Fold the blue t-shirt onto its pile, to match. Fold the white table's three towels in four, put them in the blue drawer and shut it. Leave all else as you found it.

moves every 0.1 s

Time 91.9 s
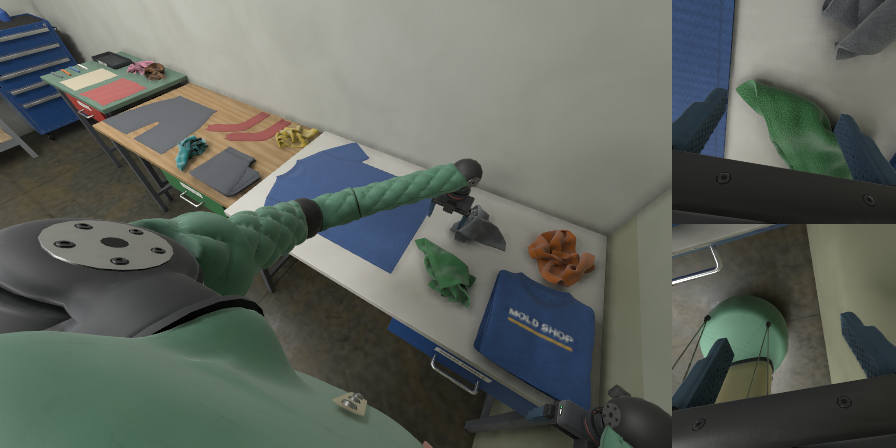C551 R620690256501600501583500444096e567679150 L593686405501600501583500444096e471640366 E535550

R490477533504500497500e525505526 L461479513504500498500
R492481532504500497490e526504524 L459483516504500497490
R493486528504500498500e519504524 L459488516503500497500
R493488527504500498492e514505526 L458489517503500498492
R494491526503500498500 L458491516503500498500
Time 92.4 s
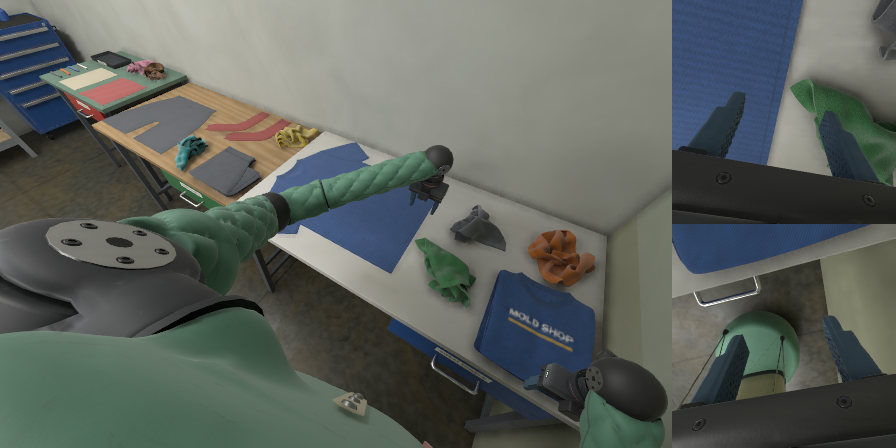C551 R617680272506600508582500443066e577681160 L572678413506599508583500444067e450638369 E535550

R495492525503500498493 L458493517502500498493
R495493525503500499500 L458495518502500499500e464491503
R495495524503500499493 L458495518502500499493
R496496524503500498500 L457496518502500499500
R496497522502500498497 L459497517502500498497
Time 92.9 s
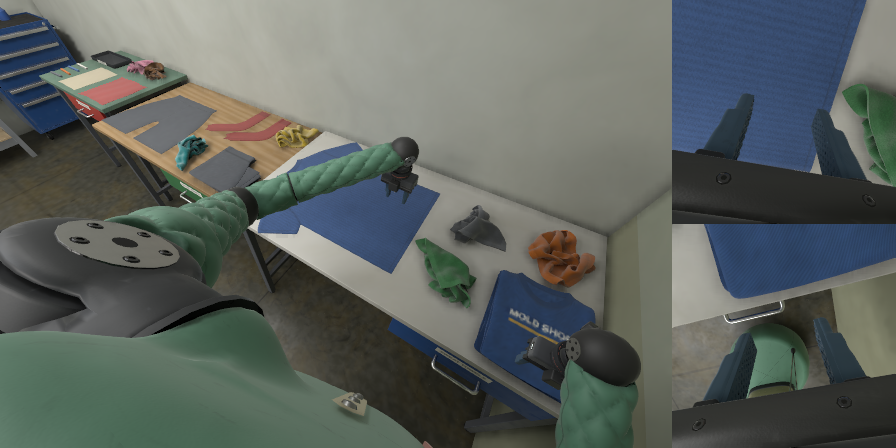C551 R614678286509599512582500443052e579683172 L550676422509599512583500444053e428634370 E535550

R497498517502500499500 L468497513502500499500
R499499512 L476498509502500499500
R500499505 L488498504
hold
hold
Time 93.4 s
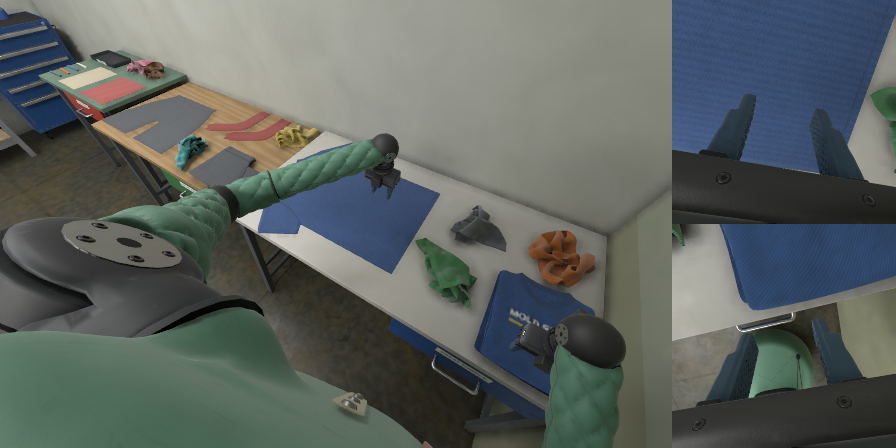C551 R614677292510599514582500443049e580684177 L540675427511598514582499443050e419632368 E535550

R500499499
hold
hold
R500498498 L499498498
R500498497 L499497497
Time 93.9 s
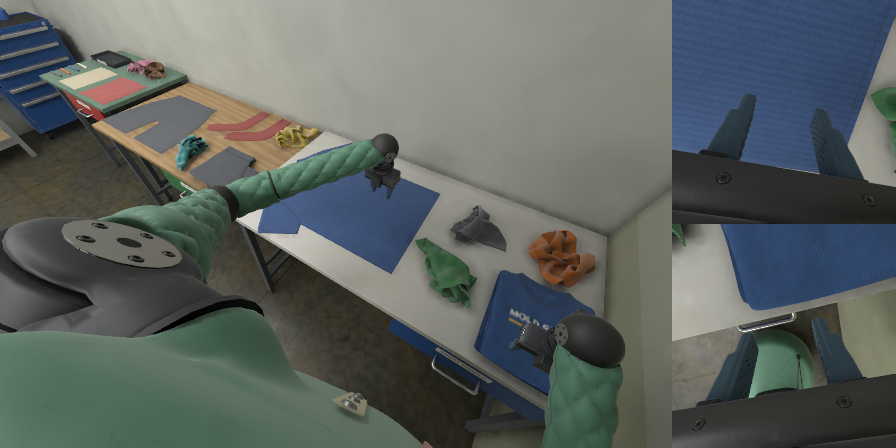C551 R613677292510599514582500443049e579684177 L540675427510598514582500443050e419632368 E535550

hold
hold
L501498499
hold
B501501500
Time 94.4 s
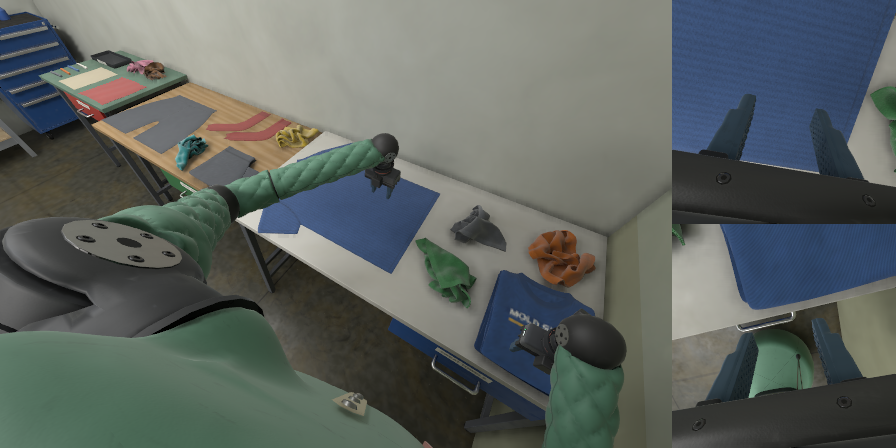C551 R613677291510599514582500443049e579684177 L540675427510598514582500443050e418632368 E535550

B502506500
B504512500
B507519500
B509525500
B511531500
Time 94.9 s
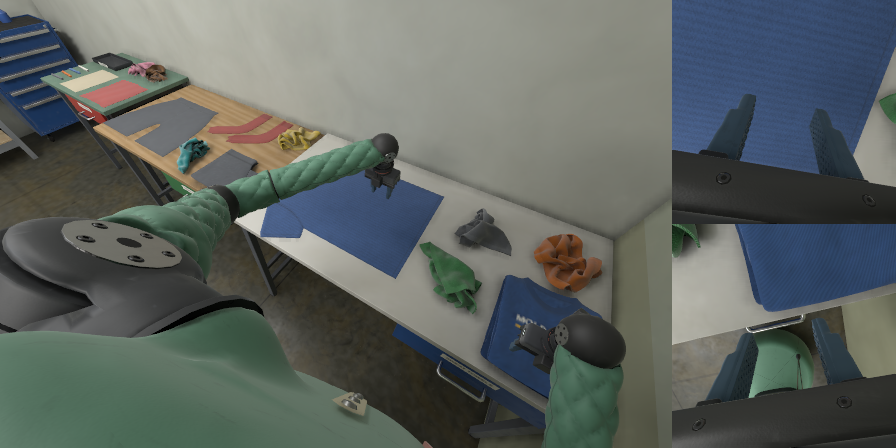C550 R613677292510599514582500443049e579684178 L539675427510598515583500443050e418632370 E535550

B513538500
B515543500
B517546500
B518550501
B519554501
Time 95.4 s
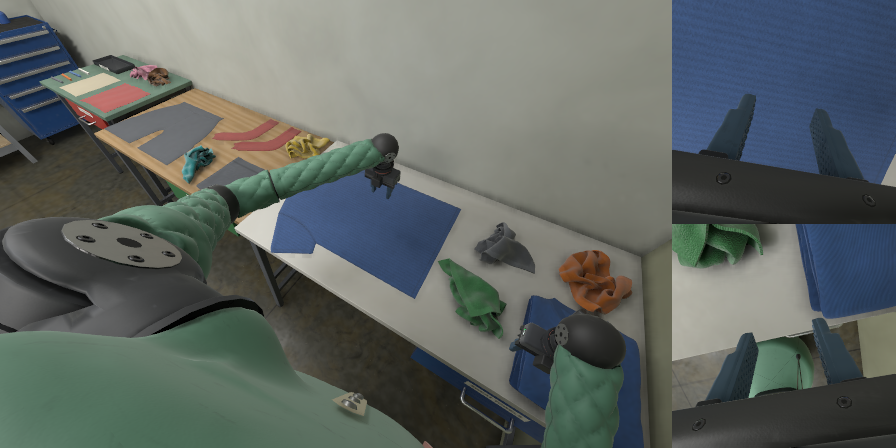C551 R613677292510599514582500443049e579684177 L539675427510598515583500443050e418632369 E535550

B520556500
B521558500
B521558501
B521558501
B521558500
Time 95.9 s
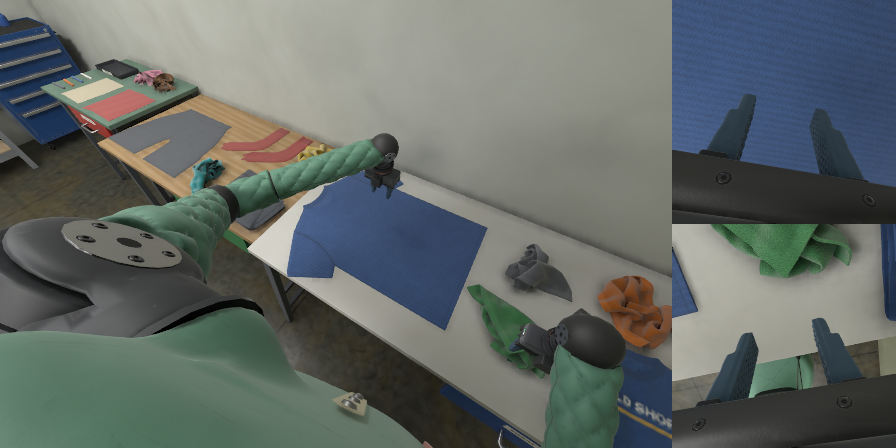C551 R613677292510599514582500443049e579684177 L539675427510598514583500443050e418632369 E535550

B520555500
B519554500
B517549500
B517547501
B515541501
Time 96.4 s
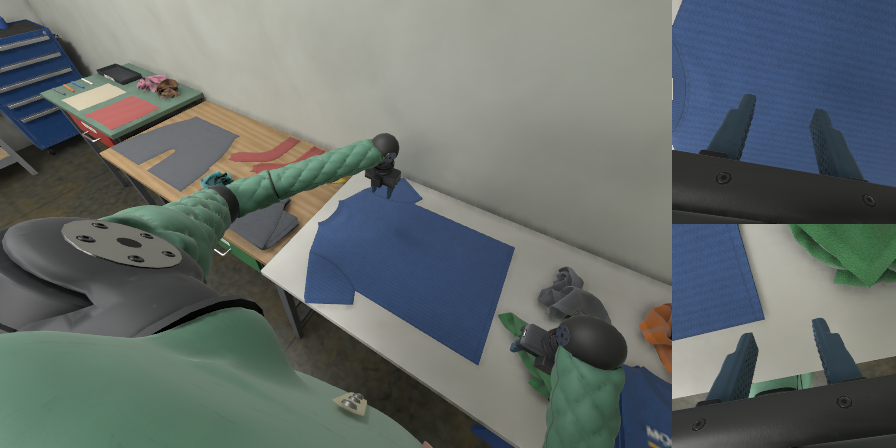C551 R614677291510599514582500443049e580684176 L540675426510598514582500443050e419632368 E535550

B513536500
B511532500
B509525500
B507519500
B504512500
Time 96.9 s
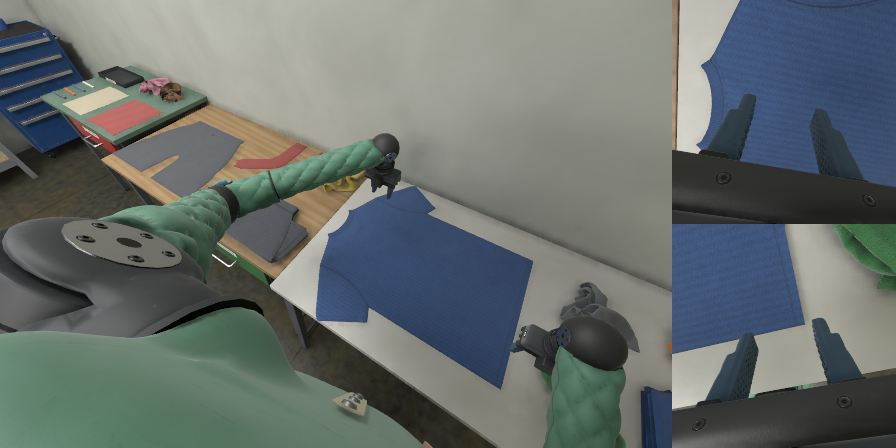C551 R614677291510599514582500443049e580684175 L540675426510598514582499443050e419632368 E535550

hold
hold
hold
hold
hold
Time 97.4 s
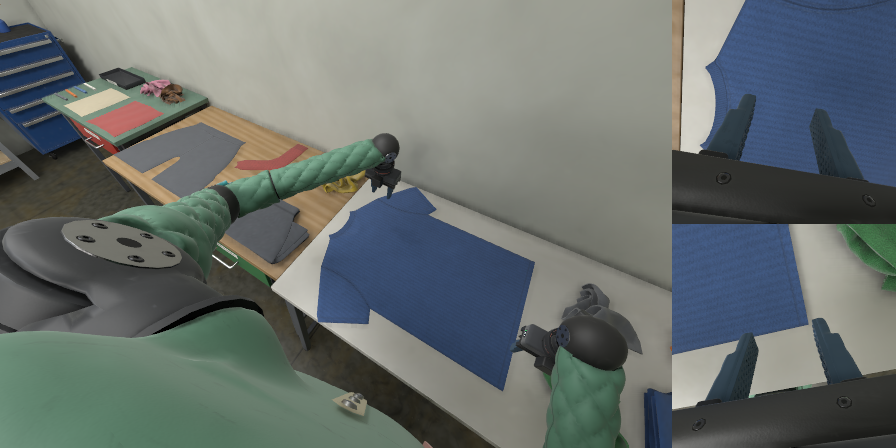C551 R613677291510599514582500443049e579684177 L540675427510598515582500443050e418632369 E535550

hold
hold
hold
hold
E499500
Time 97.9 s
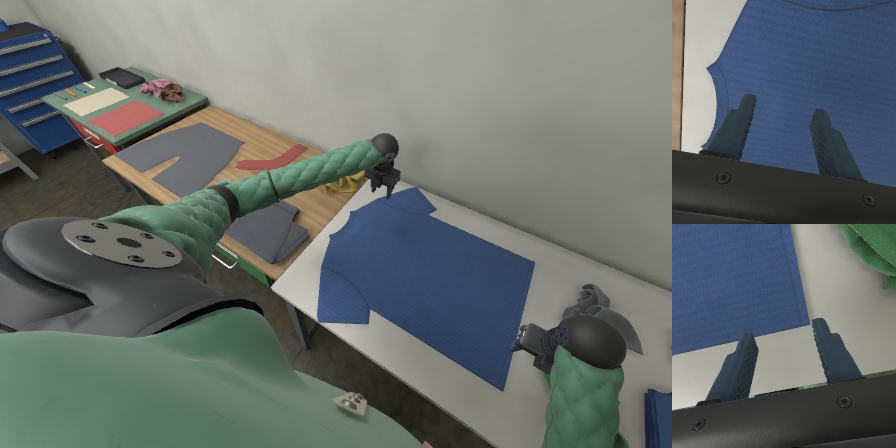C551 R614677291510599514582500443049e579684176 L540675427510598514582500443050e419632368 E535550

E484503
R500499499 E456510
E422518
E397524
E389525
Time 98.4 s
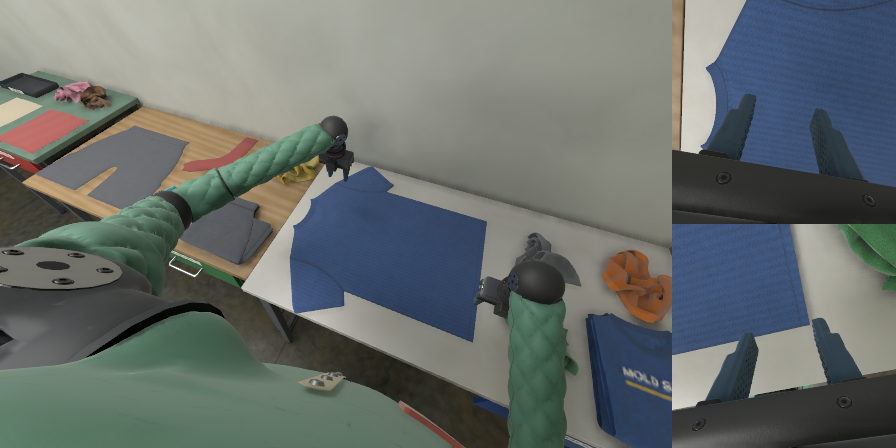C554 R594676318506599516594500466049e590683199 L489674431506598517594500466050e386631344 E520553

E402522
E434515
hold
hold
hold
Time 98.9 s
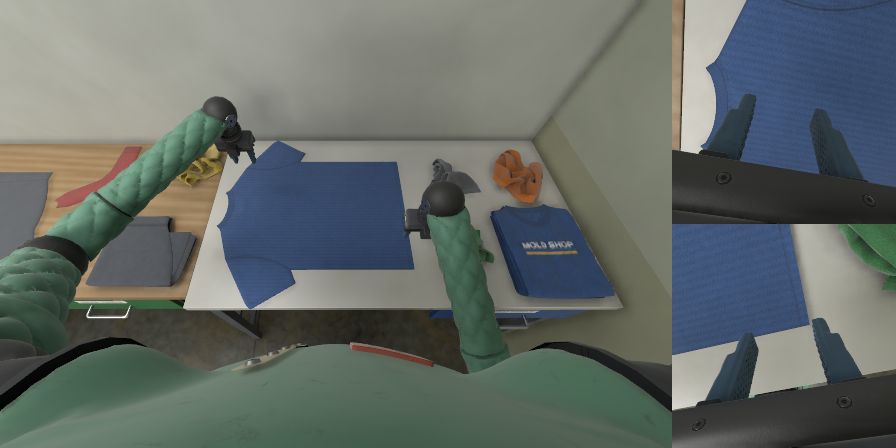C559 R558674346500599517600500500049e595681232 L420672416500598518600500500050e354629299 E500558

hold
hold
hold
R501499508 L503498504
R500499519 L505499509
R500500532 L508500516
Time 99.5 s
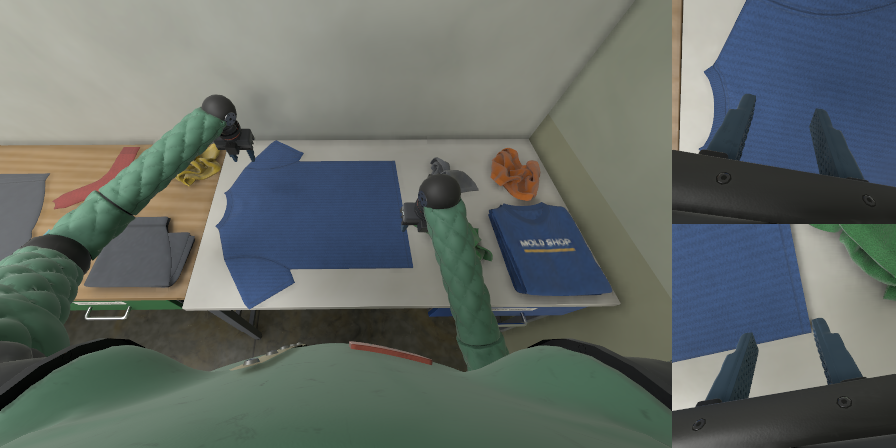C559 R557674352500599517600500500049e594681237 L420672418500598518600500501050e355630300 E500558

R500501541 L510501520
R500501546 L511501522
R500501544 L510503521
R500501543 L511503521
R500501543 L511503520
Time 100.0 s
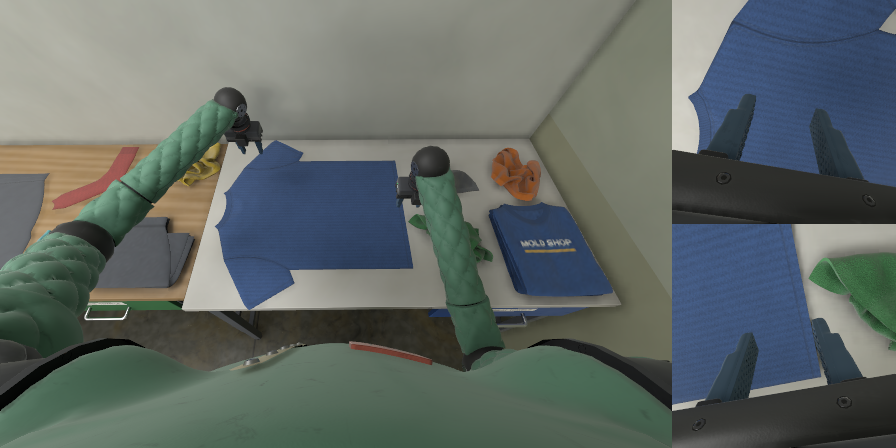C559 R556676375500599517600500500049e591680256 L426675429500598517600499501050e363630308 E500558

R500502544 L511505520
R500503545 L511506522
R500504545 L512508522
R500505543 L511508521
R501505543 L511508520
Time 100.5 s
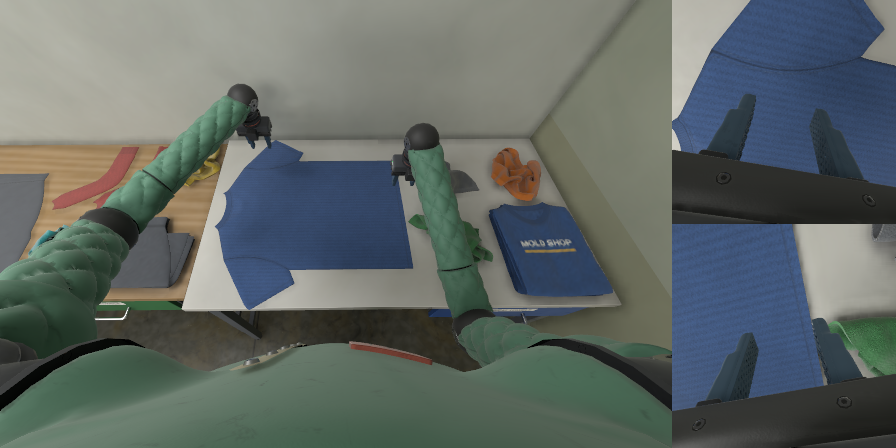C559 R555679398500599517600500501049e587675275 L430679441500598517600500501050e373630316 E500558

R501505544 L512509520
R501506544 L511510520
R501508543501500500497 L511510520501500500497
R501512542 L511513520
R501516540 L511515519
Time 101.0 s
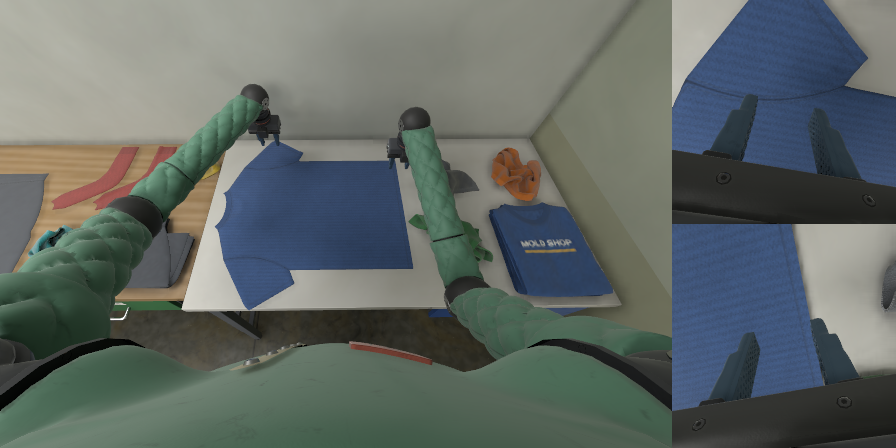C559 R555684422500599517600500500046e584668293 L436687452501598518600499501047e384630324 E500558

R501520538 L510517517
R501523537 L510519517500500501500
R501526535 L510521516
R501526533 L510521515500500500497
R500522526501500500497 L507517511
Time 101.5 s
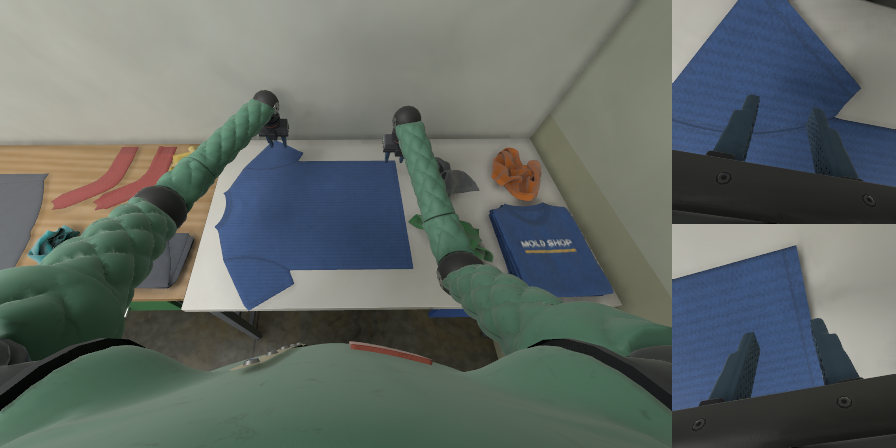C559 R555698440500599517600500500046e579661306 L441698461500599517600500501044e397629331 E500558

R500515518 L506511507
R500508508 L503505503
L502500500
R501498499
hold
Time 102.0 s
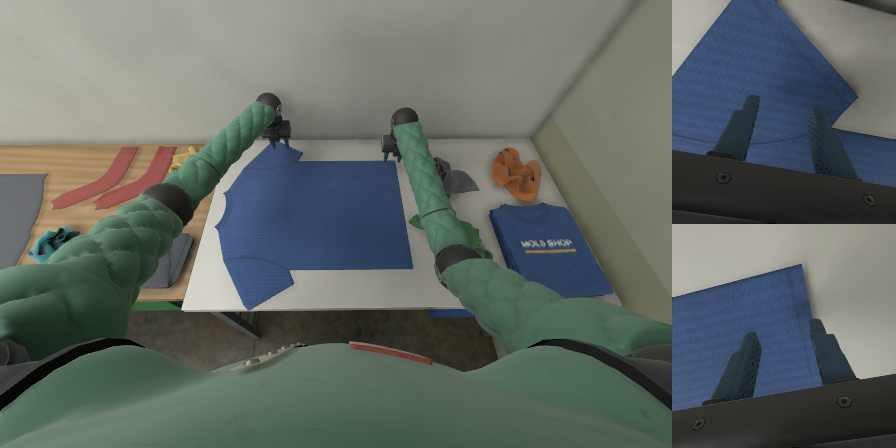C559 R555701444500598517600500500043e578659309 L441701463500598517600500500044e401629333 E500558

hold
R500499499
hold
hold
hold
hold
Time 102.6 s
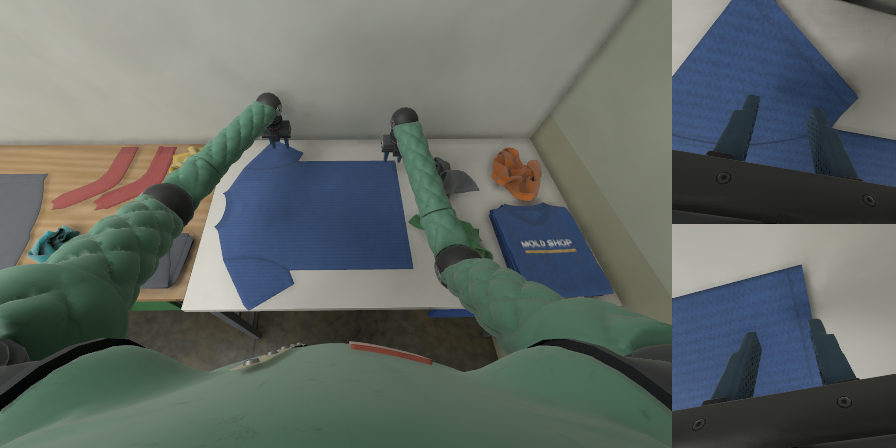C559 R555701444500598517600500500043e577659309 L441701463500599517600500501044e401629333 E500558

hold
L500498498
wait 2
L500497499
hold
R501500501 L500499501
R500507510 L502507510
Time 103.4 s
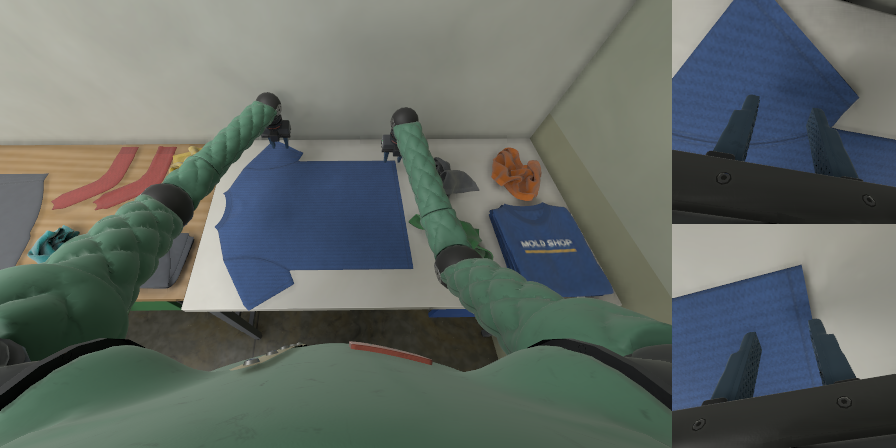C559 R555701444500598517600500500043e577659310 L441701463500599517600500501044e401629333 E500558

R499515519 L504514520
R498522520500500501500 L505521521
R499525516 L504525515501501501500
R499516507 L502515506
R500503500 L500503499
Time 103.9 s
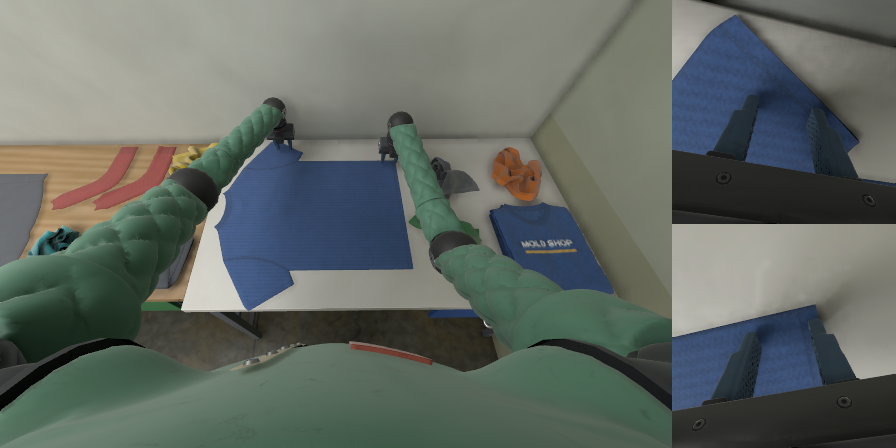C559 R554712452499599517600501500043e573654316 L442712471500599517600500500044e416625339 E500558

L499496497
hold
hold
hold
R500500501
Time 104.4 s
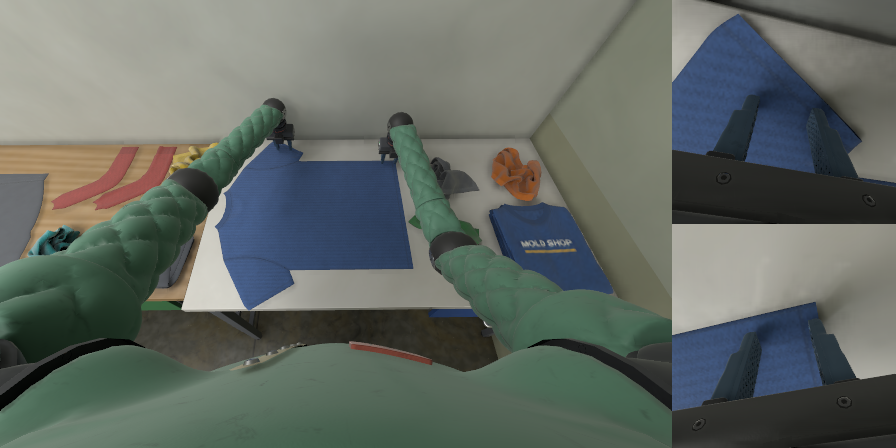C559 R554712453499598517600500500043e574654317 L442712472500598518600500500044e416625341 E500558

R500499501
R500498500
hold
hold
R501499499
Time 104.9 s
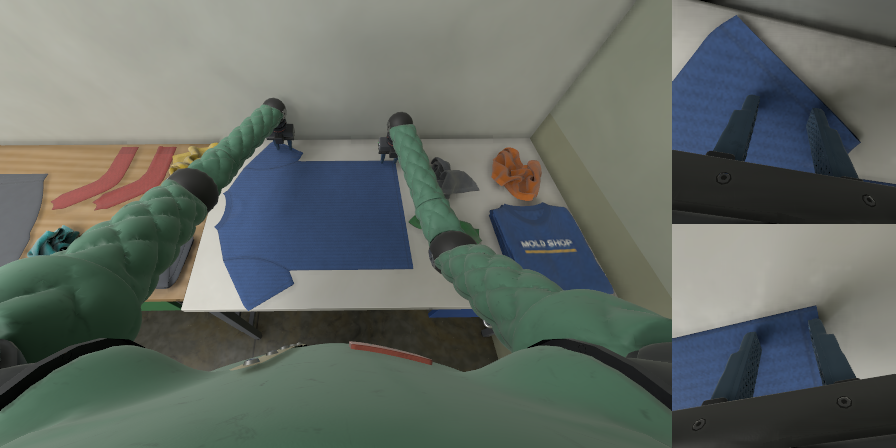C559 R554712453499598517600500500043e573654317 L443711471500598518600500500044e416625340 E500558

R501501500 L500499498
R500501500 L500501499
R500501500 L500501499
R500502499 L500500498
R500502499 L500500498
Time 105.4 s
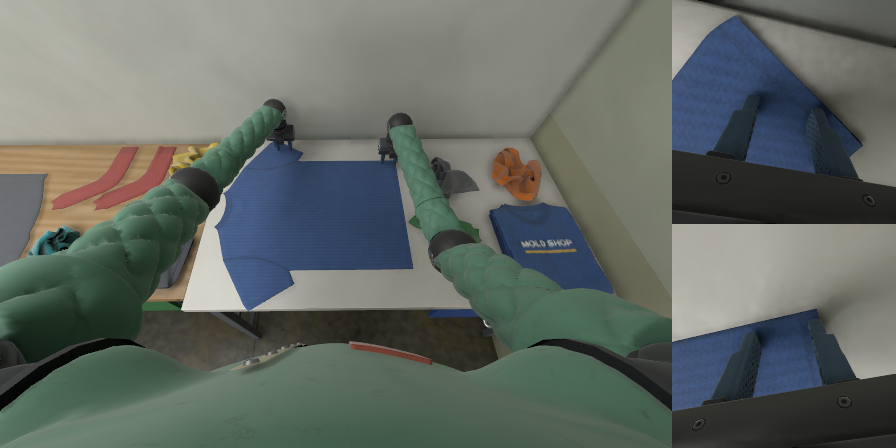C559 R554713453499598517600500500043e573653317 L442713472500598518600500500044e417625340 E500558

R500502498 L500500498
R501501499 L500500498
R501502499 L500500498
L500501498
hold
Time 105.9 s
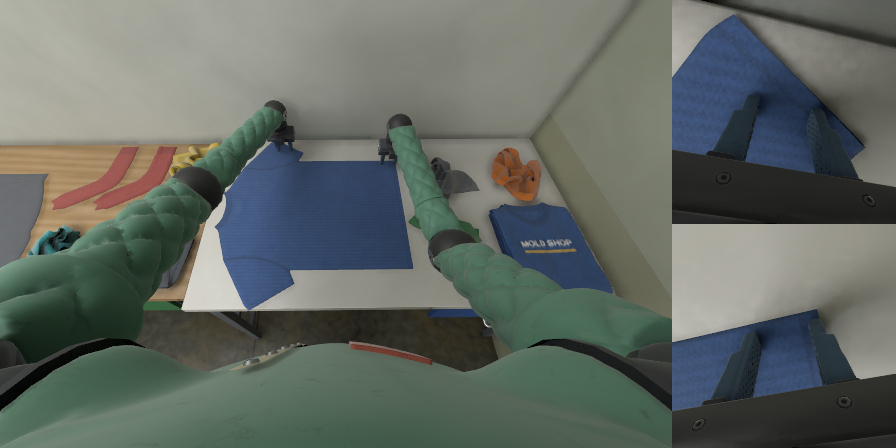C559 R554714454500598518600500500043e573653318 L443714472500598518600500500044e418624341 E500558

hold
R500502499
L500501498
hold
hold
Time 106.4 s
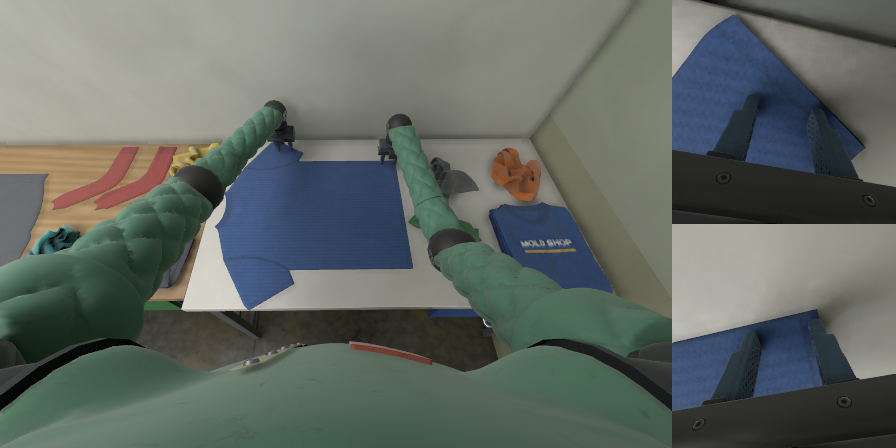C559 R554714454500598517600500500043e573653319 L442714473500598518600500500044e419624342 E500558

hold
hold
R500502499500500500492 L500500498500500500492
hold
R500501499
L500501497500500500503
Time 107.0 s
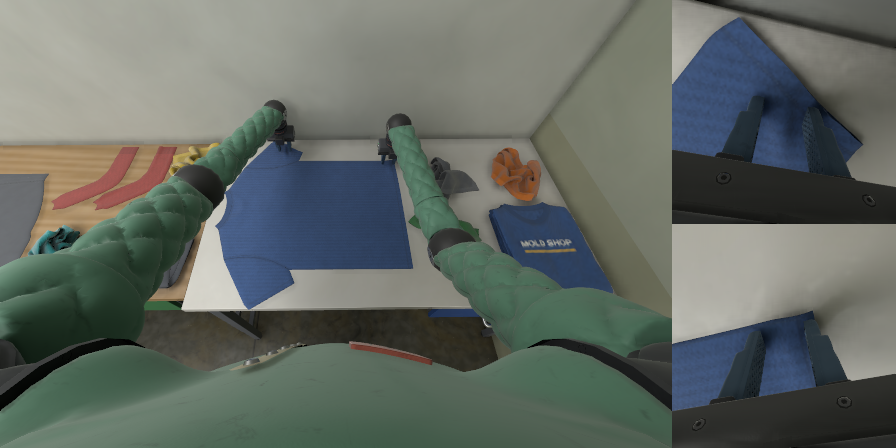C559 R554714454500598517600500500036e573653319 L442714473500598517600500500036e419624342 E500558

R501501498500500501503
L500500497
R500502499500500500490 L500500497500500500490
R500502499500500500490 L500500497500500500490
R500501498500500501490 L500501497500500500490
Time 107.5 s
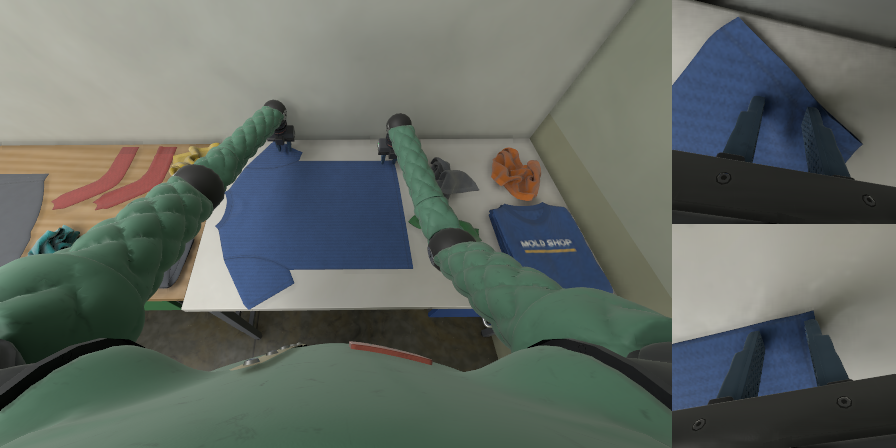C559 R554714454500599517600500500029e573653319 L443714473500599517600500500029e419623342 E500558

R500501498500500501493 L500501497500500500497
R500502498500500500504 L499500497500500500504
hold
R501501498500500500492 L500501497500500500491
hold
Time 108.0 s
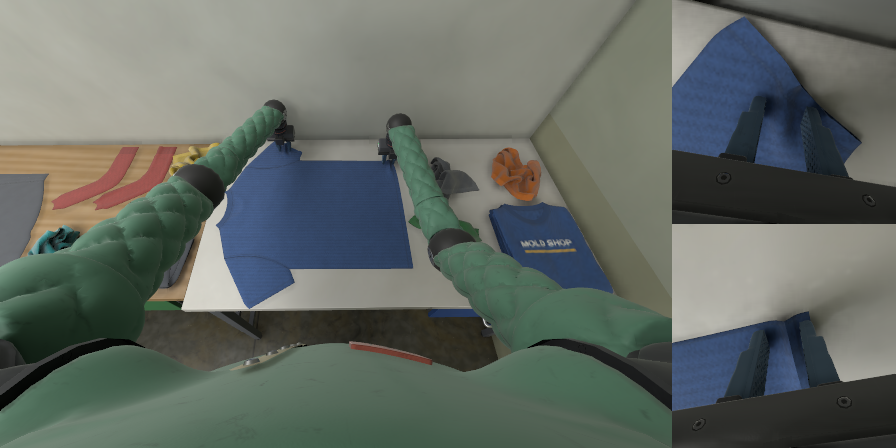C559 R554714454500599517600500500025e573653319 L443714473500599517600500500025e420623342 E500558

R500502499
R500502499 L499500497501500500503
R500502498500500501495 L499500497501500500497
L499501497
L500501497
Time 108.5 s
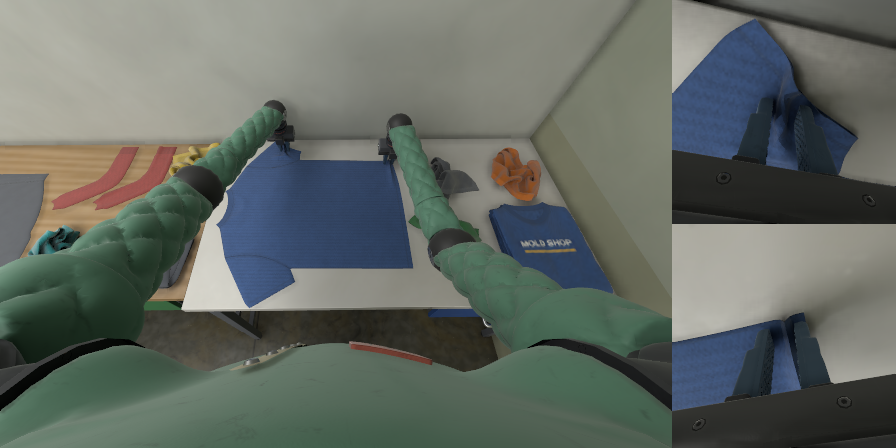C559 R554714454499599517600501500020e573653319 L442714473500598518600500500021e419624342 E500558

hold
R500501499500500500494 L500501497500500500492
R500502499
L499501497500500500503
R500501498
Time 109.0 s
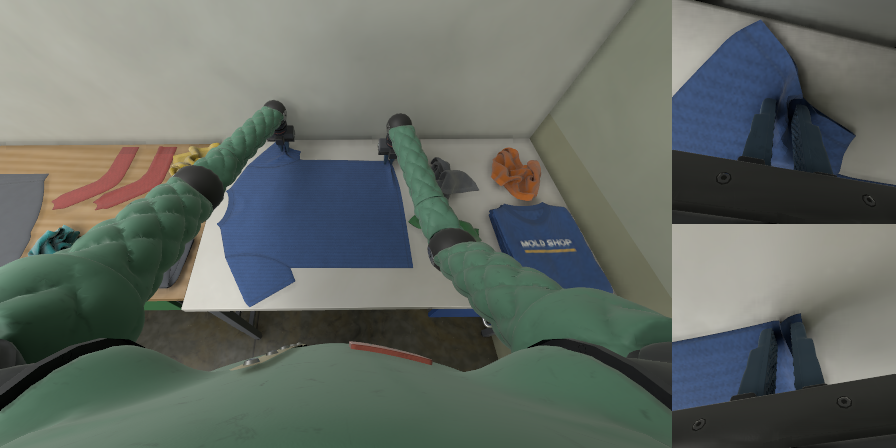C559 R554714455500599517600500500014e573653319 L442714473500598518600500500017e419624342 E500558

R500501498500500500495 L499500497500500500493
L500501497500500500492
R500502499 L500501497500500500492
L499501497500500500504
R501502498500500500497 L499500497500500500497
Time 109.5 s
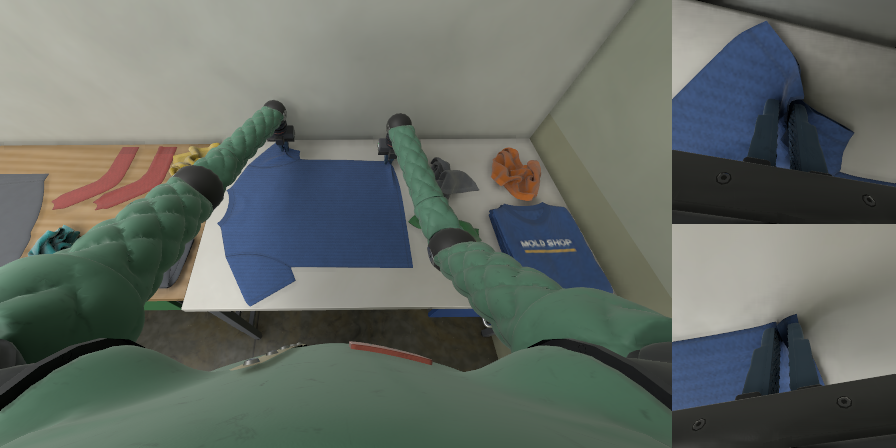C559 R554714455500599517600500500005e573653319 L442714473500598518600500500011e419624342 E500558

L500501497500500500494
R500501498500500500503 L500501497500500501494
R500502498 L499501497500500501504
R500502498500500500495 L499500497500500500495
hold
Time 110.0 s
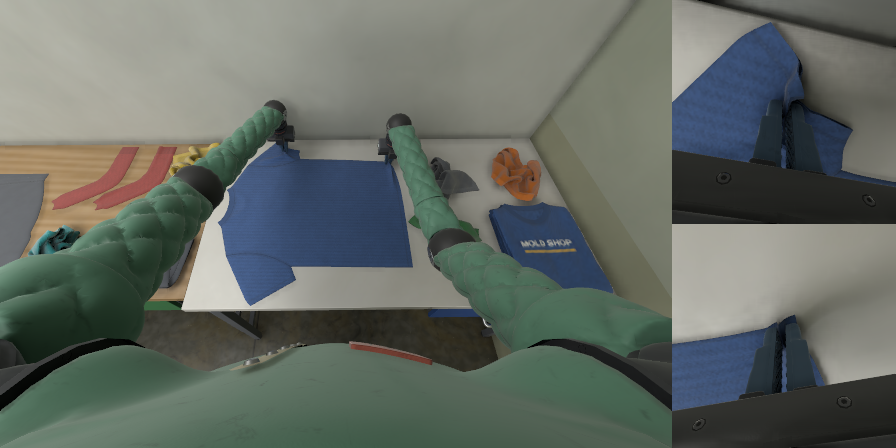C559 R554714454500599517600500500003e573653319 L442714473500598518600500500005e419624342 E500558

hold
L500501497
hold
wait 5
R501499496501500500500 L499497495
R501497494502500500500 L499492490501499500500
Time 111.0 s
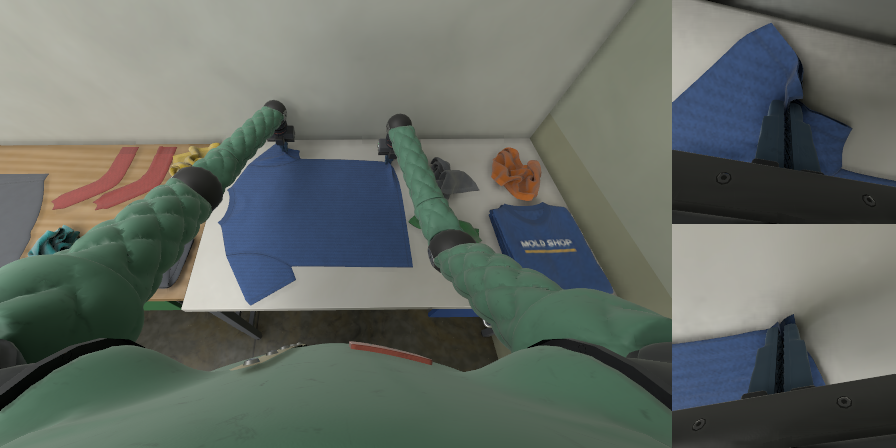C559 R554714453500598518600500500003e573653318 L442713471500598518600500500004e418624341 E500558

R501493491502500500500 L499485485503499500500
R500488489503500500500 L500479481503500500500
R500486487503500500500 L500476479503500500500
R500486488503500500500 L500477479503500499500
R501486489503500500500 L500477479503500499500
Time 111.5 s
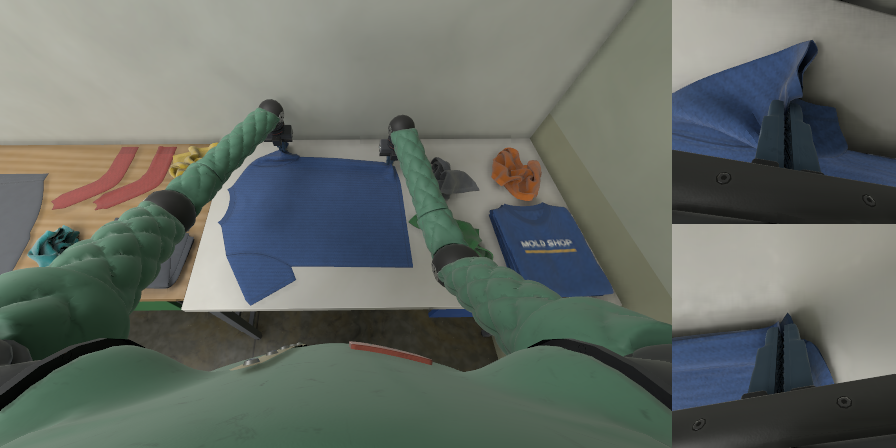C559 R554708448500597523600500500003e576659310 L443703462500597523600500500004e402632330 E500558

R501488489503500500500 L501478481503500500500
R501488490503500501500 L501478481503500500500
R501488489503500501500 L500477481503500500500
R501487489503500500500 L500478481502500500500
R501487489503500499500 L501477480502500500500e487499493
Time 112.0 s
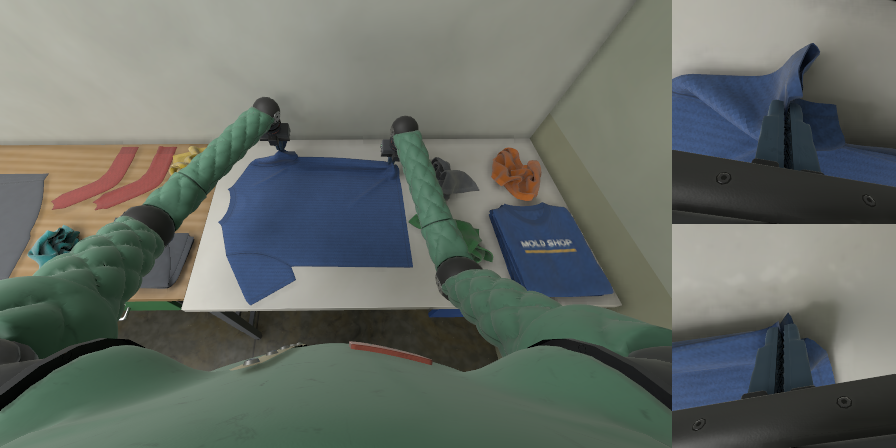C559 R554702443499596528600500501003e578663303 L443692452500596528600500501004e390636322 E500558

R501488489503500500500 L500478479503500500500
R501487489504500500500 L500479479503500500500
R501488488503500500500 L500479479503500500500
R501488488503500500500 L501478480503500500500
R501488488503500500500 L501480478503500500500
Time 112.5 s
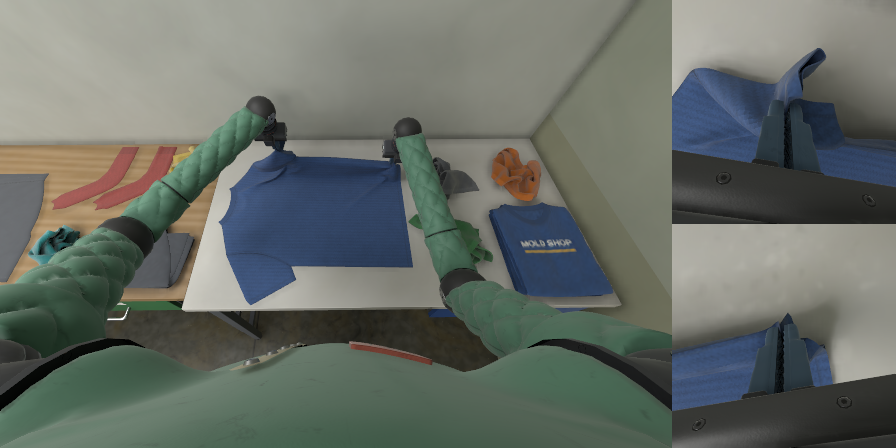C559 R555696438500594534600500501003e581667297 L443682442500594534600500501004e379637315 E500558

R501490487504500500500 L501482478503500500500
R501492486504500500500 L500485475504500500500
R501495485504500500500 L501491473504500500500
R501499485504500500500 L501499473504500500500
R501502486504500500500 L501506474504500500500
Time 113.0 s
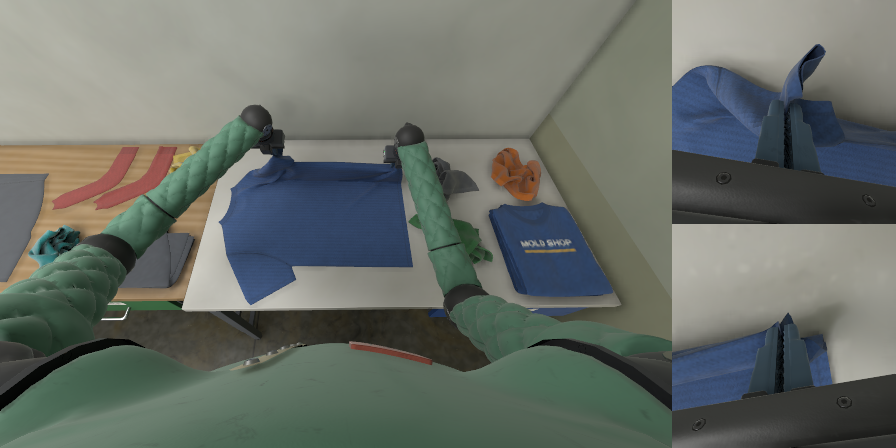C559 R555694431500591541600500501003e583671289 L443678430500591541600500500004e371639305 E500558

R501506486504500500500 L501511475504500500500e491507484
R501506487504500500500 L501513476504500501500
R501508487504501500500 L501515476504500500500
R501507487504501500500 L500515476503500500500
R501508486503500500500 L501515477503500500500
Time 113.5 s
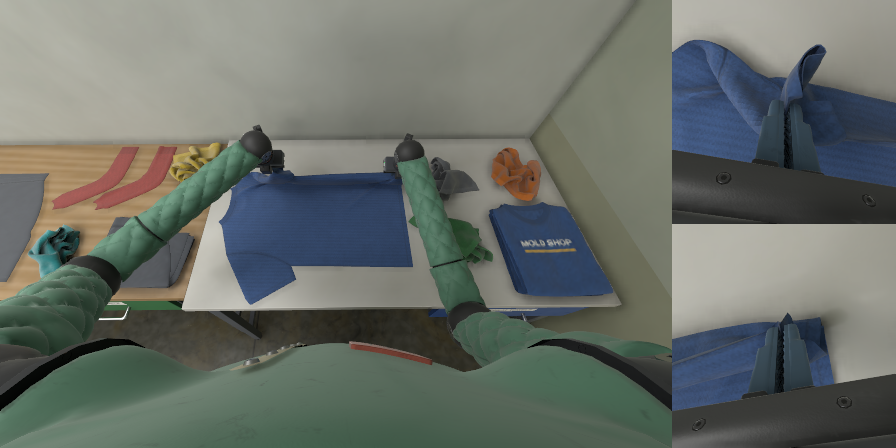C559 R555698425500588547600500500003e584675279 L443685418500588547600500501004e365643294 E500558

R501508487503499500500 L501516478503500501500
R501509488504500500500 L501517478504500500500
R501509489504500500500 L500518479503500500500
R501510488503500500500 L500518479503500500500
R501509489503500500500 L501517481503500500500
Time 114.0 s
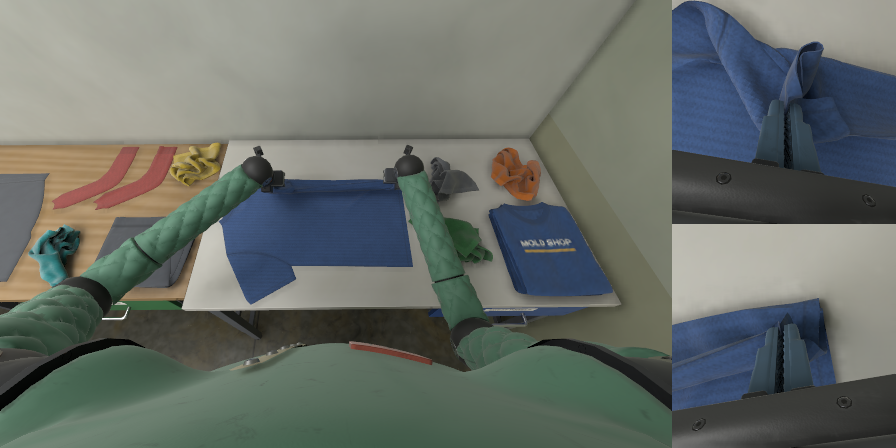C559 R555703419500585552600500500003e586678270 L443695407500586552600500501004e361647283 E500558

R501510488503500500500 L501520480504500500500
R501509489503500500500 L501519480e498505485
R501511489503500500500 L500520480503500501500e498505486
R501510490503500500500 L500518482503500500500e500506486
R501509492503500500500 L501517484503500500500e501506488
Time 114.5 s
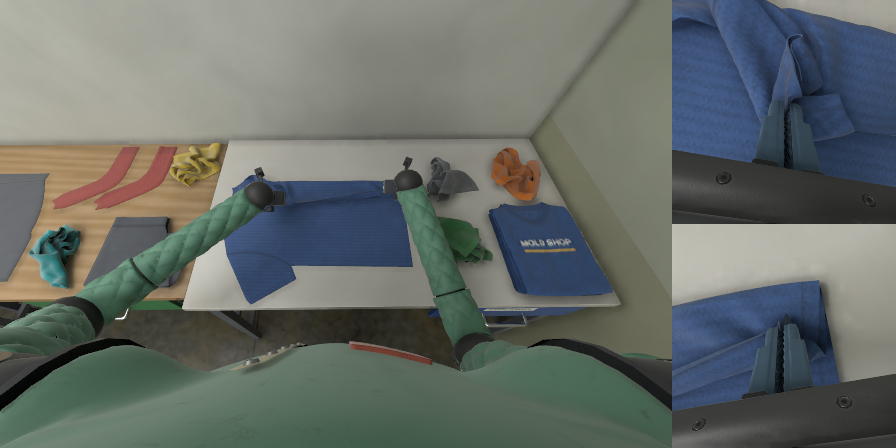C559 R555709414500583556600500500003e586680262 L443706398500583556600500501004e359650274 E500558

R501505494 L501511489e502504493
R501502497 L501505494
hold
hold
hold
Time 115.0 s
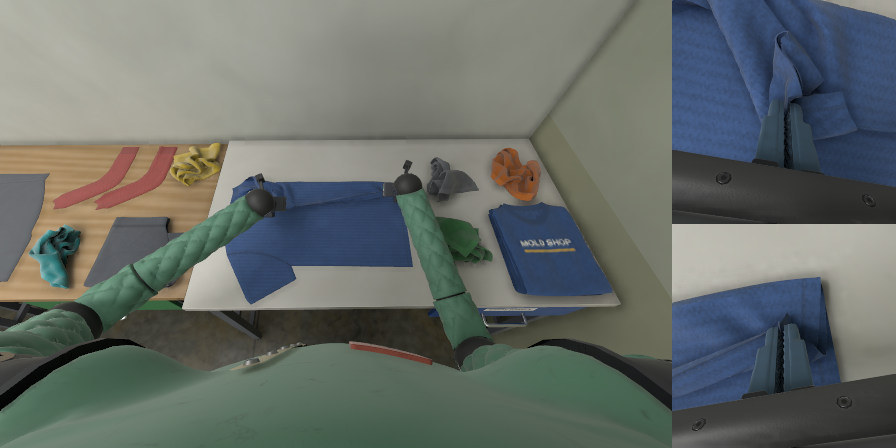C559 R555710413500582557600500500003e587680260 L443709396500582557600500501004e359651271 E500558

R501499498
hold
hold
R502498497
hold
